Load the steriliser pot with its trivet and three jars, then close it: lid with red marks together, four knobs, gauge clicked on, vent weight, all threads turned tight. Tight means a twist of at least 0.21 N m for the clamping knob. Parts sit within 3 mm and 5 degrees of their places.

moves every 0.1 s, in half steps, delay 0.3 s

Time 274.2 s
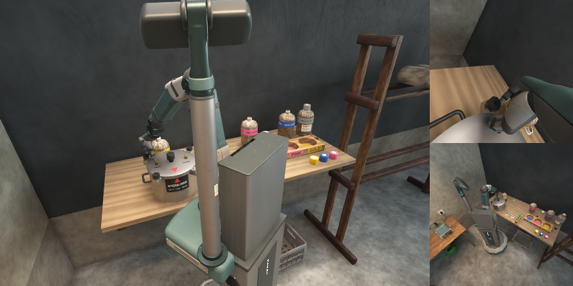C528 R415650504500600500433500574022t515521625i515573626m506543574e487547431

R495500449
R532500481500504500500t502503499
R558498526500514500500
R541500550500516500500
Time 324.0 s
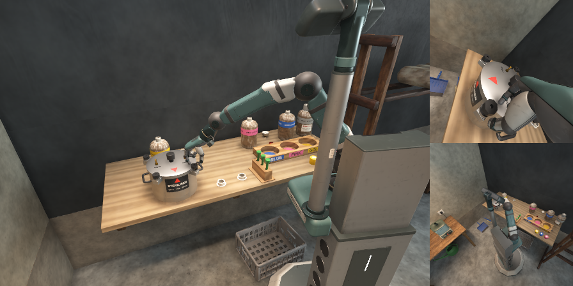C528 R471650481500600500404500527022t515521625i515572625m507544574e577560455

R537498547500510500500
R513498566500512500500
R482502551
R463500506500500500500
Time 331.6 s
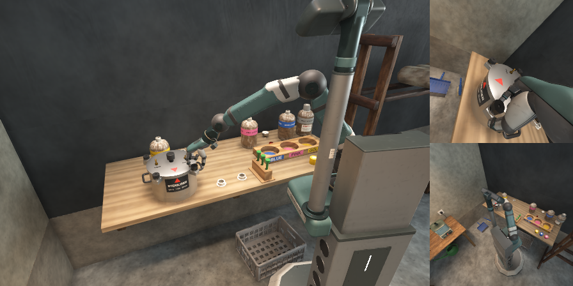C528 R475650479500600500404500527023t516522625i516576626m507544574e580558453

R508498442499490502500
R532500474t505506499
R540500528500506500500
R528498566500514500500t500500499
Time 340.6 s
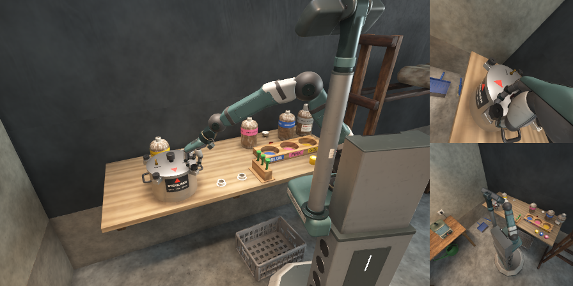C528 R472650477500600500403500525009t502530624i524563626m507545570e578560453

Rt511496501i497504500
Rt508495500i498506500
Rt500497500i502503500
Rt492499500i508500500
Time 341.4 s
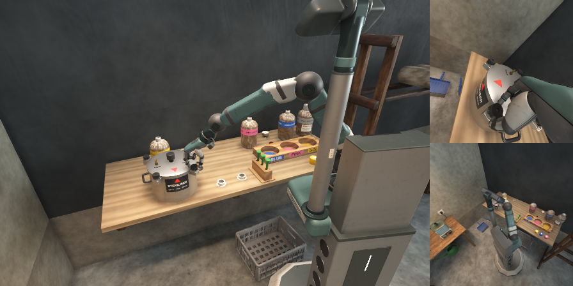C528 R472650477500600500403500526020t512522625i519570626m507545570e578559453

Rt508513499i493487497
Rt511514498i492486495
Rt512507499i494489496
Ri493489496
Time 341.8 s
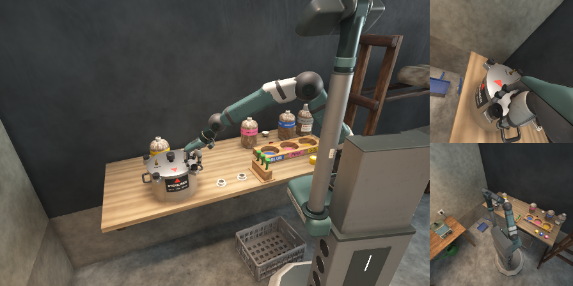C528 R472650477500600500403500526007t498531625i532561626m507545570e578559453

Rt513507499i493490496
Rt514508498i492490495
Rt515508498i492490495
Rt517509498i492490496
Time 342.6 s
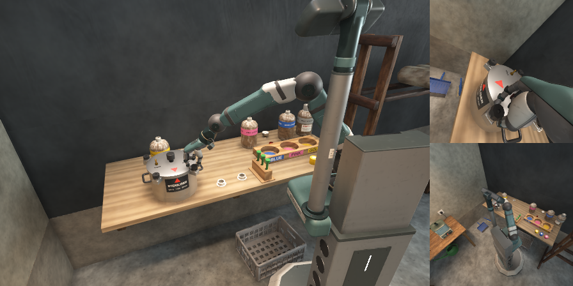C528 R472650476500600500403500525008t500531623i523563625m507545570e578560453

Rt516500501i497500499
Rt516493502i498506500
Ri499506500
hold
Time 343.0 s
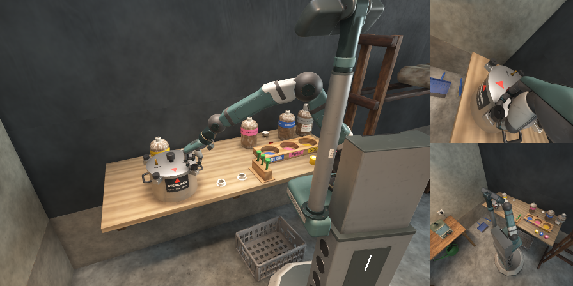C528 R471651476500600500403500525011t500529623i518564625m507545570e578560453

hold
hold
hold
Rm500500502
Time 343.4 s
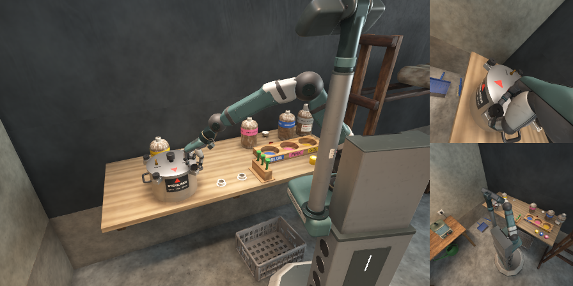C528 R472650477500600500403500525020t515522625i515570625m507545570e578559453

Ri500501500
Rm499500502
R500496500t500496500i500504500m499500502
R500492500
R500482500m500499501
R500472500m500499501
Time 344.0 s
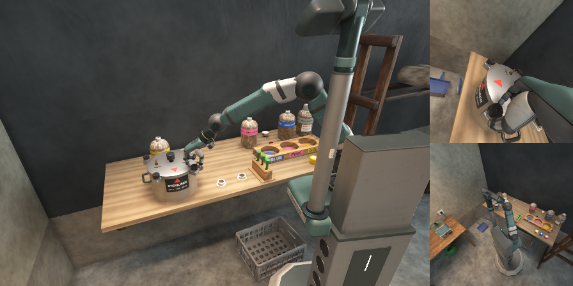C528 R472650477500600500403500526021t516522625i515572625m507545572e578559453

R500468500
R502474501
R502482501m500500501
hold
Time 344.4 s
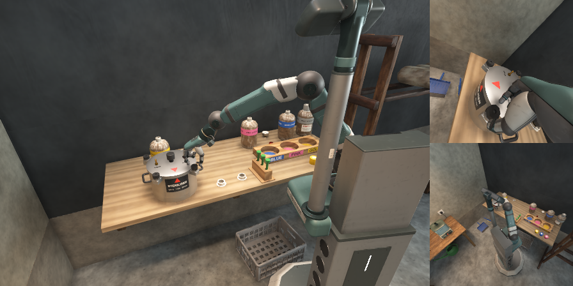C528 R472647477500600500403500526026t515518625i515575625m506544573e579559453

hold
hold
Ri500501500
Rt500495500i501507501m500500507
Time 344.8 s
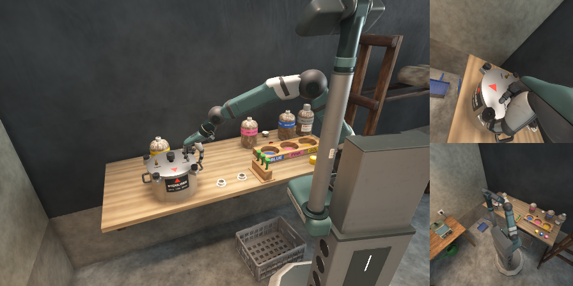C528 R472642477500600500403500526026t515518625i515575625m506544574e581558453

Rt499484501i502515502m499510530
Rt500475500i505524500m499538547
Rt500476498i505519499m498559540
Rt500485497i506514497m501545520
Rm502527502
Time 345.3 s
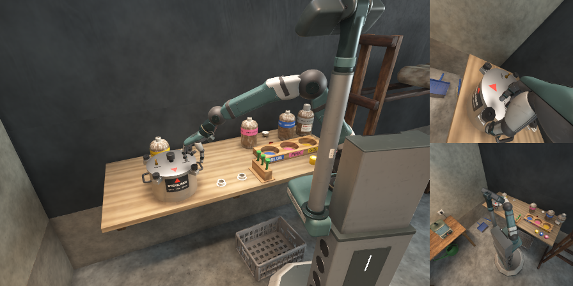C528 R472643477500600500403500526044t515508626i517587627m505547595e581558453

Rt500497499m502512499
Rm501507499
hold
hold
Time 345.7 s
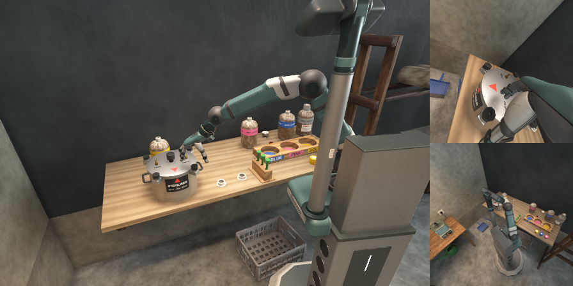C528 R472643477500600500403500526096t515488623i523603625m506601626e581558453

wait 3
R506498510500502500500t500506501i501498500m500496500
R515498523500504500500t500517501i501489500m500487500
R530494541500508500500t500516501m500487500
R542490559500512500500t500513500i500493499m500488500
R554486577500516500500i500493499m500494500
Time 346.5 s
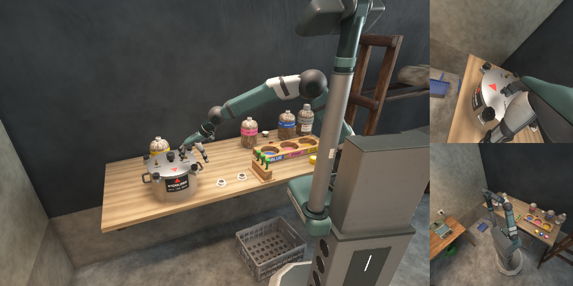C528 R473643478500600500403500526096t515489623i523602626m506605625e581558453

R561488587500520500500i500496500m500495500
R566488593500520500500t500502500i500496500m500495500
R565488595501520498500t500504500i499500500m500499500
R565488595501520498500t500508500i500498500m500498500
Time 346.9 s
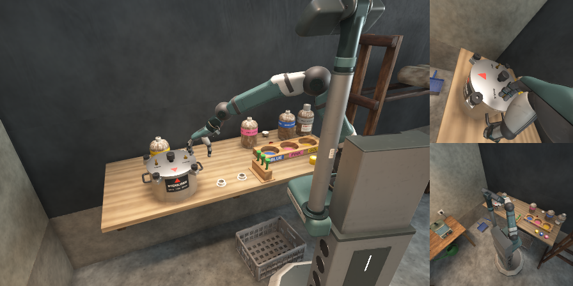C528 R481641490500600500406500535069t515507624i524590626m506590625e586555455

R567488597502522501500t500499500
R567490595502522501500t500497500
R567492595501522498500
R567492597501522498500
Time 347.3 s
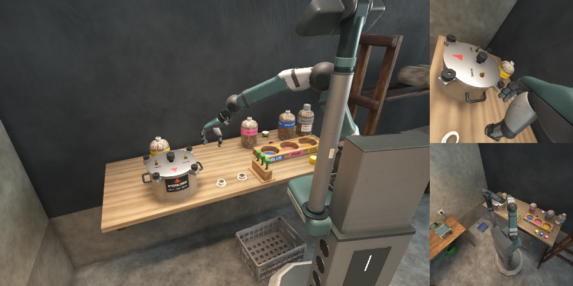C528 R495638509500600500413500549061t515511624i523587625m506587625e593553458

R567492597502522501500
R567490595502520501500
R569490596502520499500
R567492595502520501500
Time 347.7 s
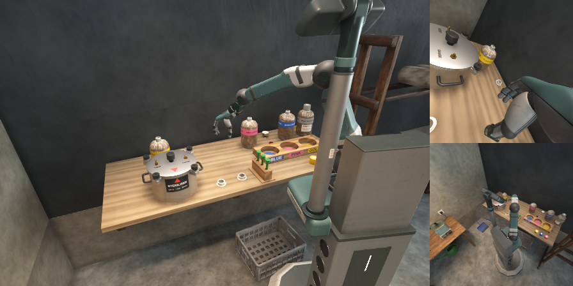C528 R508636529500600500422500563062t515509624i524585626m506586625e597552462

R567492595500520500500
R569490596500520500500
R569490596502520501500
R568492593502520501500
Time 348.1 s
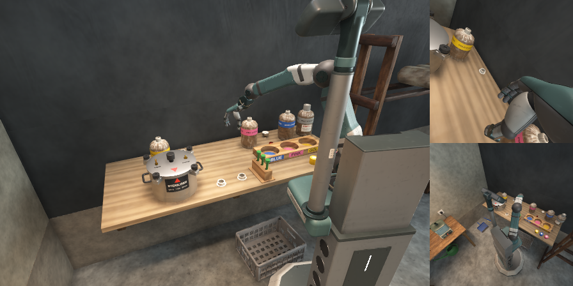C528 R522634549500600501433499574062t515508624i524585626m506586625e600553467

R568494593500518500500
R570498594500518500500
R570504594502518501500
R568510591502518501500
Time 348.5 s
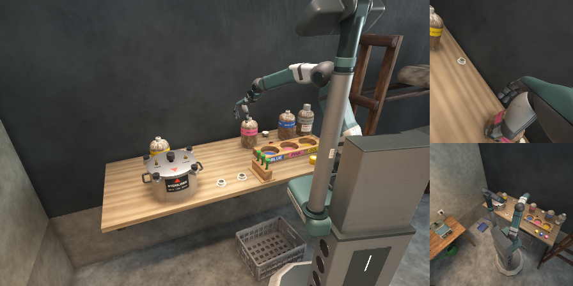C528 R536632569500600501445499584062t515508624i524585626m506586625e601556475

R568516591500516500500
R567526589500516500500
R565536586502516501500
R564546584502514501500
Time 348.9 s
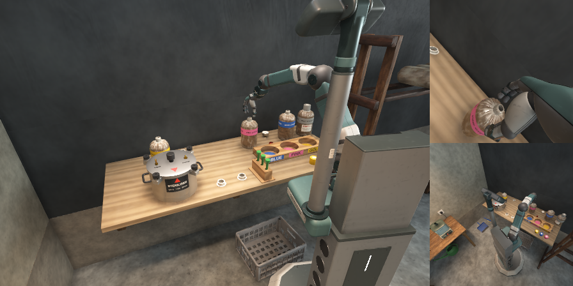C528 R550633589500600501457499590062t515508624i524585626m506586625e602561486

R561554579500514500500
R560562577500512500500
R557566572500512500500
R552574566502510501500
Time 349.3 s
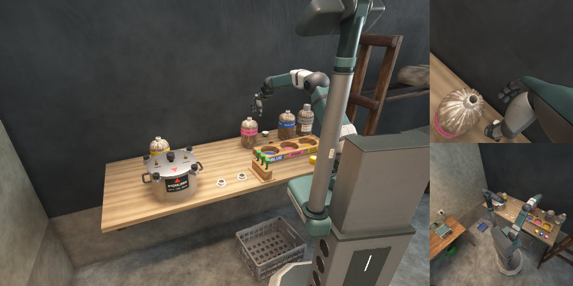C528 R564640608500600501468499595062t515508624i524585626m506586625e604571499

R548578561502510501500
R539576548500508500500
R530568535500506500500
R518552519
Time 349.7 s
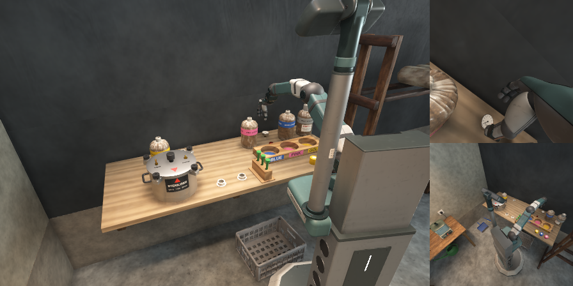C528 R576655623500600500477500597062t515508624i524585626m506586625e606586512

R509532507
R502514501
R500504500
hold
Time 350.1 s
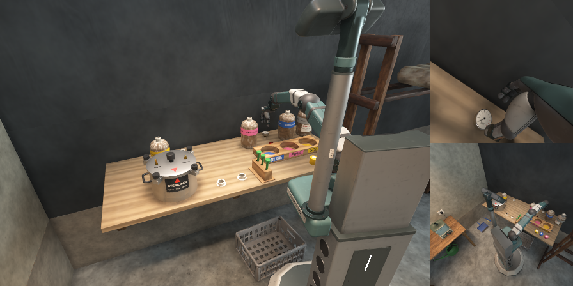C528 R582670631500600499481501598062t515508624i524585626m506586625e608599519

R500500500
hold
hold
hold
R500508500
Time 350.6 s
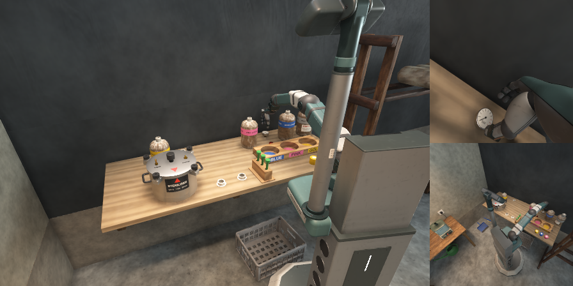C528 R582672632500600500481500598062t515508624i524585626m506586625e608599519

R501520498
R502536499
R502546499t500501500
R501548498t500509500i500496500m500496500
R500542500t500502500i500497500m500497500
R500534500t501512500i499494500m500494500
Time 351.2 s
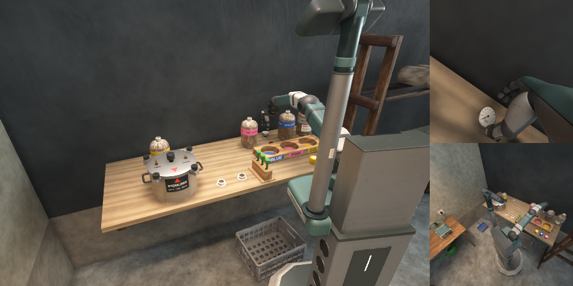C528 R583676631500600500481500598062t515508624i524585626m506586625e608601520

R500522500t500498500i500500499m500499500
R501512498i500501500m500501500
Rt500494500
Rt500497500
